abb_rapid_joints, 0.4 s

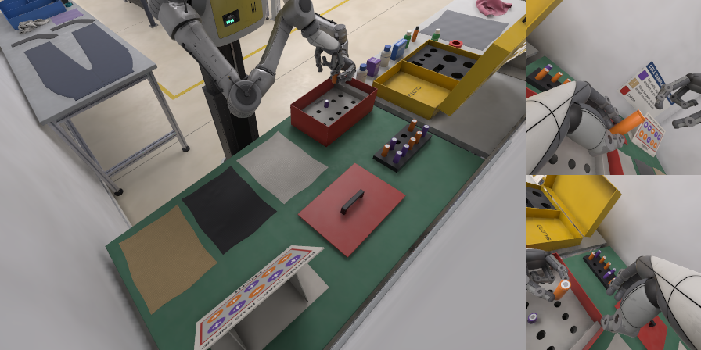R joints 52 8 -69 125 19 -110 74, 439 138 1134, 0 0 -100, 92 40 0, 34, tips 14 26 134, 26 75 136, 6 76 135, -10 43 72. L joints -24 36 -1 121 117 -33 3, 411 233 1039, 15 -99 -7, -99 -15 -2, 15, tips 16 -35 135, 26 -66 135, 7 -66 135, -11 -46 60. Torso joints 918. Base. Camera 1033 -598 1727, -52 33 -79, 65 76 -11
T_ROB_R: MoveAbsJ [51.9,7.9,-69.3,124.8,18.7,-110.0,74.2], vmax, fine, tool0;
T_ROB_R: g_MoveTo 33.9;
T_ROB_R: Set_thumb [14.4,25.6,134.5];
T_ROB_R: Set_index [25.6,75.5,135.7];
T_ROB_R: Set_middle [6.4,75.9,135.1];
T_ROB_R: Set_ring [-10.3,43.2,71.7];
T_ROB_L: MoveAbsJ [-24.3,36.1,-0.8,120.9,116.9,-33.4,3.2], vmax, fine, tool0;
T_ROB_L: g_MoveTo 15.5;
T_ROB_L: Set_thumb [15.9,-34.6,134.5];
T_ROB_L: Set_index [25.9,-66.4,135.2];
T_ROB_L: Set_middle [6.8,-66.1,135.4];
T_ROB_L: Set_ring [-10.9,-46.3,60.0];
Set_torso [918.3];
Set_base [0.0,0.0,0.0];

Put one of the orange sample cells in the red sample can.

T_ROB_R: MoveAbsJ [59.6,5.0,-74.5,120.5,23.6,-106.6,82.0], vmax, fine, tool0;
T_ROB_R: Set_thumb [14.7,25.8,133.7];
T_ROB_R: Set_index [25.5,76.1,135.1];
T_ROB_R: Set_middle [6.3,76.1,135.2];
T_ROB_R: Set_ring [-10.3,43.2,71.8];
T_ROB_L: MoveAbsJ [-24.6,33.7,-0.9,121.0,118.4,-32.4,3.7], vmax, fine, tool0;
T_ROB_L: g_MoveTo 0.4;
T_ROB_L: Set_thumb [15.9,-51.6,129.5];
T_ROB_L: Set_index [24.6,-59.2,132.9];
T_ROB_L: Set_middle [6.3,-56.7,131.5];
T_ROB_L: Set_ring [-10.9,-45.5,60.6];
